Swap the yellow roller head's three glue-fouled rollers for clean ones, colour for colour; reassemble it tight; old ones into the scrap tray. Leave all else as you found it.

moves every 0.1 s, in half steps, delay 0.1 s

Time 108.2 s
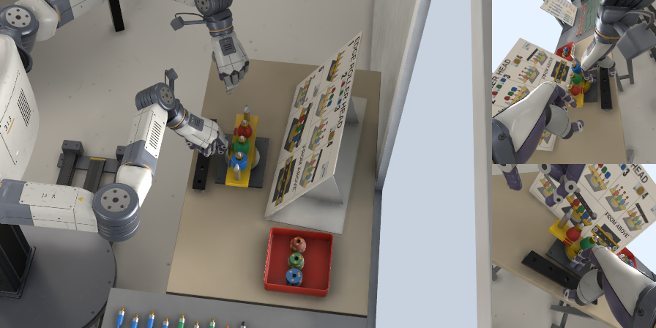C557 R466926540500600500599500488046t515516624i523577625m506577625r490540566l479539560e425870461 L479904574500600500462500593017t515476624i516430626m507457574r490460566l478461559e410879644

R495534496
R498528499
R500518500
hold
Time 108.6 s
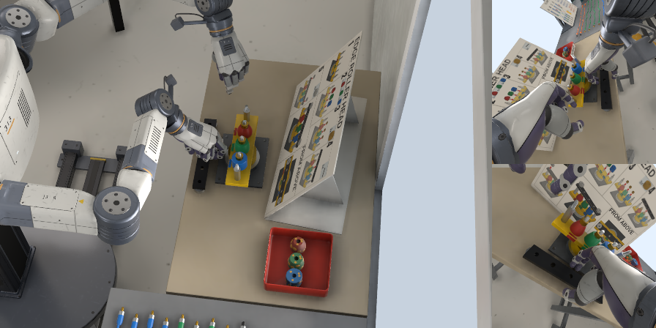C557 R465931540500600500599501488046t515516624i523577625m506577625r490540566l479539560e425872461 L479904574500600500462500593017t515476624i516430626m507457574r490460566l478461559e410879644

hold
hold
Rt500505500i500495500m500495500
hold
Rt500505500i500495500m500495500
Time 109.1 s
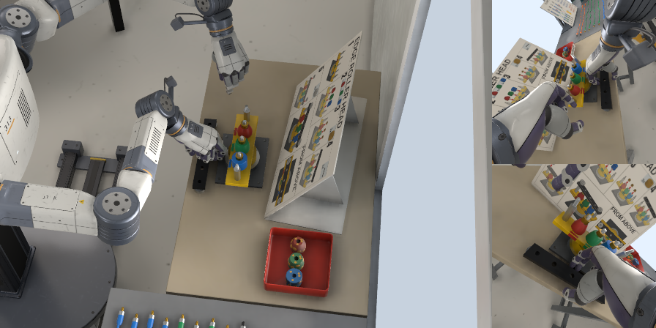C557 R465932540500600500599500488041t515519624i523574625m506575625r490540566l479539560e425872461 L479904574500600500462500593017t515476624i516430626m507457574r490460566l478461559e410879644

Rt500504500i500495500m500495500
Rt500504500i500495500m500495500
Rt500504500i500501500m500495500
Rt500504500i500502500m500495500
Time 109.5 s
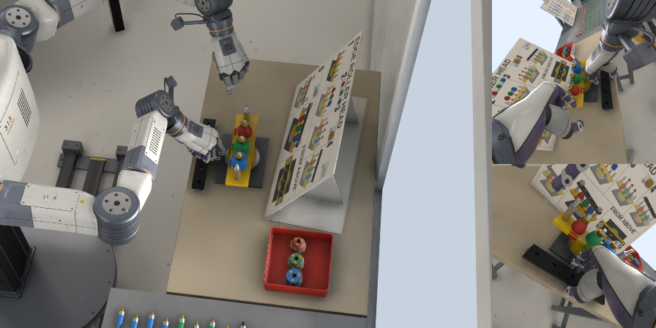C557 R465932540500600500599500488031t515524624i523569625m506569625r490540566l479539560e425872461 L479904574500600500462500592017t515476624i516430626m507457574r490460566l478461559e410879644

Ri500497499m500498499
Rt501511497i500492498m500495497r500500498l500500498
Rt501519494i499488497m500491496r500500497
R499492502t501520494i499490498m500490497r500500497l501500497
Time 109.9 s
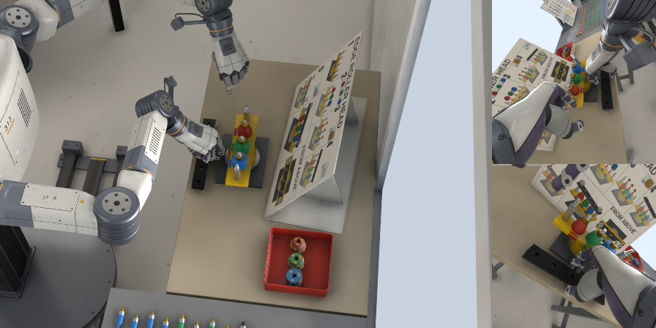C557 R465932539499600500599501488028t515526624i524568625m506568625r490540564l479539558e425872461 L479904574500600500462500592017t515476624i516430626m507457574r490460566l478461559e410879644

R500476500i499490498m499490497r500500497
R504454495r500500497l501501497
R509434482t502519494r500500497
R517424463r500500497l500500498
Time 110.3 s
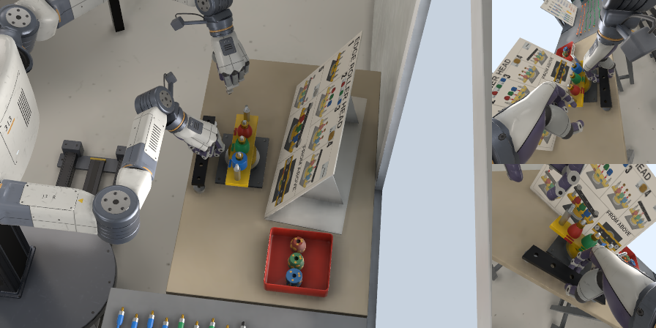C557 R465926539500600500599500488027t515526624i524567625m506568625r490540561l479540555e425870460 L479904574500600500462500592017t515476624i516430626m507457574r490460566l478461559e410879644

R527424441r500500497l500500498
R538426432
R548424435e488468449
R558432467500502500500i498490497r499501499l500501499
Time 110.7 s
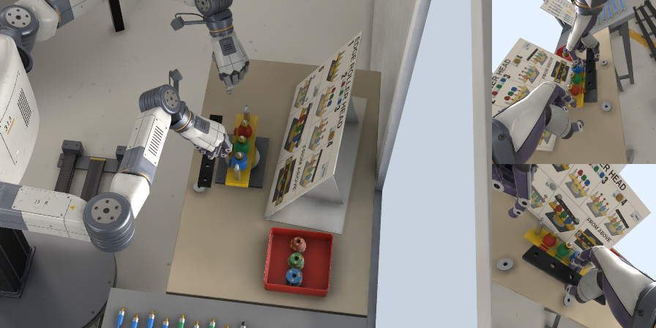C557 R473909526500600500599500488027t515526624i524568625m506568625r491540558l479540553e423860448 L479904574500600500462500592017t515476624i516430626m507457574r490460566l478461559e410879644

R568450518
R571468558
R562482572t502519495r500501499l500501499
R544500556
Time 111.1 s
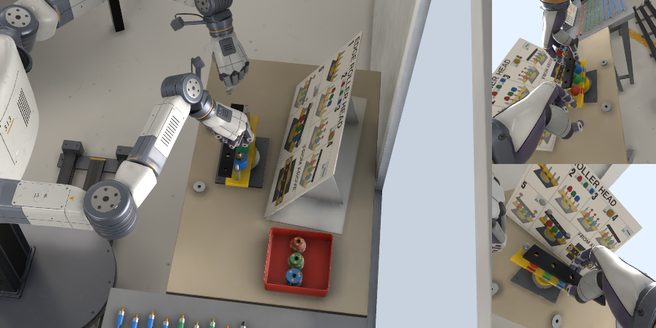C557 R485902531499600500599501488027t515526624i523568625m506567625r490541557l479541552e424857456 L479904574500600500462500592017t515476624i516430626m507457574r490460566l478461559e410879644

R523516529
R507522506r500501499
R500514500
hold
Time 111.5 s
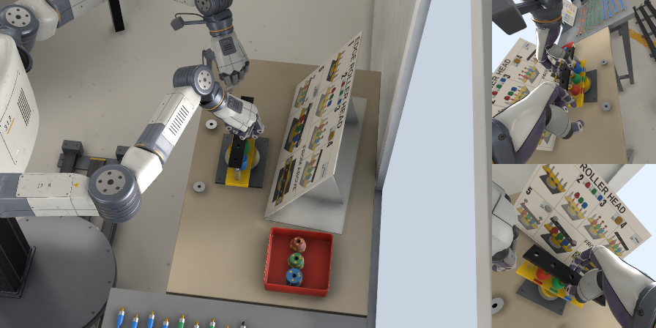C557 R489904537499600500599501488027t515525624i523567625m506567625r490542556l478542551e425858466 L479904574500600500462500593017t515476624i516430626m507457574r490460566l478461559e410879644

hold
hold
hold
hold
R501500498
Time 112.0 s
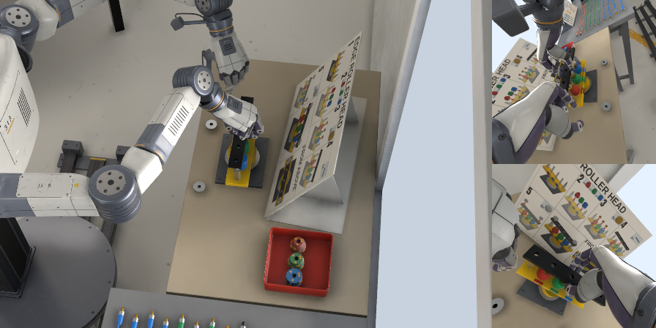C557 R489904537500600500599500488027t515525624i523567625m506567625r490542556l478542551e425858466 L479904574500600500462500592017t515476624i516430626m507457574r490460566l478461559e410879644

R503500497500498500500
R503504497
R501506496
R501510498
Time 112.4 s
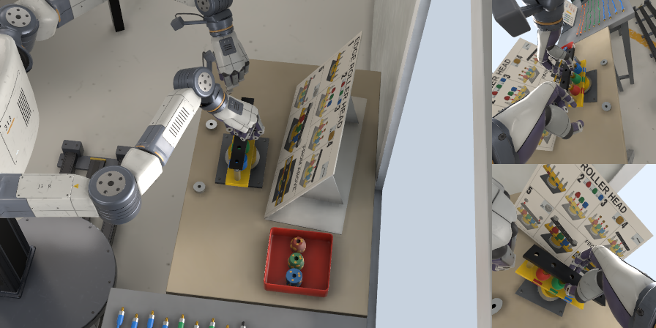C557 R490905536500600500599500488027t515525624i523567625m506567625r490542556l478542551e425858465 L479904574500600500462500592017t515476624i516430626m507457574r490460566l478461559e410879644

R500510500
R499510502
R500512500t501520495r500501500
R500512500
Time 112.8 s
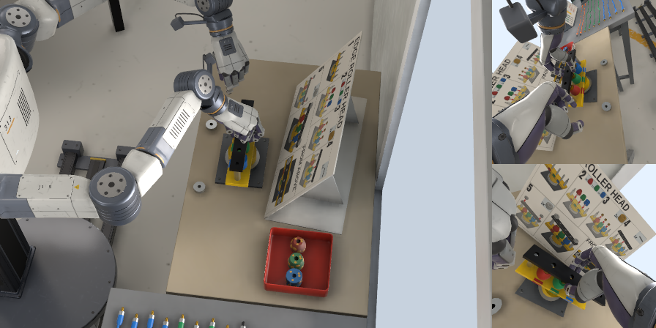C557 R490908536500600500599500488027t515525624i523567625m506567625r490542556l478542551e425860465 L479904574500600500462500592017t515476624i516430626m507457574r490460566l478461559e410879644

R500510500
R500510500
R500510500
R500508500
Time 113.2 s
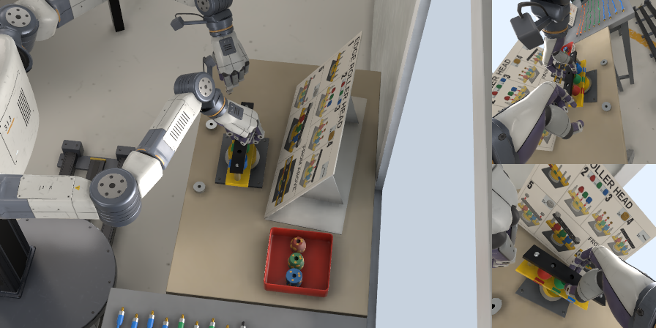C557 R490910536500600500599500488027t515525624i523567625m506567625r490543556l478542551e426861465 L479904574500600500462500592017t515476624i516430626m507457574r490460566l478461559e410879644

hold
R500500500
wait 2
Lt500501500i500498500m500500501
Lt500508502i501489502m499499512
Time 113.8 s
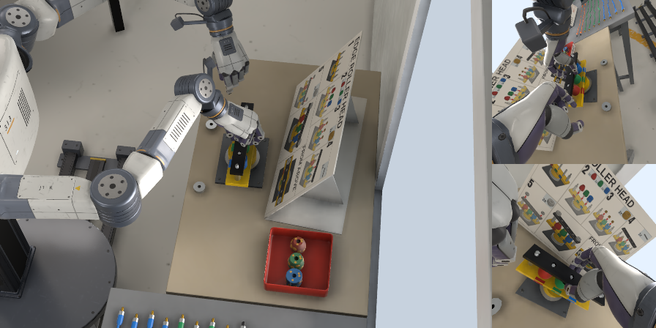C557 R490911536500600500599500488027t515525624i523567625m506567625r490543556l478542551e426861465 L479904574500600500462500592018t515476624i516430626m507457574r490460566l478461559e410879644

Lt500521502i502479502m498489532
Lt500530499i505473499m497463546
Lt500527497i506476496m500442536
Li506485497m502454517
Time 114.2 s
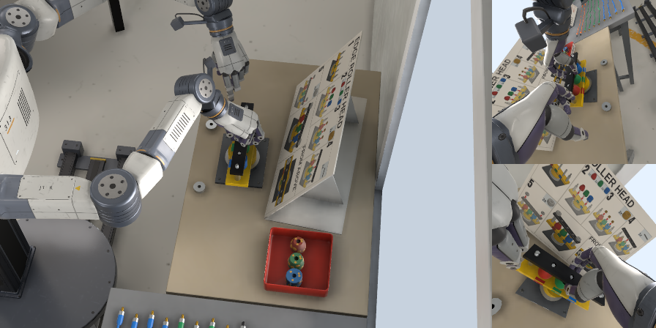C557 R490911536500600500599500488027t515525624i523567625m506567625r490543556l478542551e426861465 L479904574500600500462500592079t515505625i520401626m504422623r490460566l478461559e410879644

Lm502472502
hold
hold
Rt500510497i500495499m500495498 Lt500489501i500515501m500512500
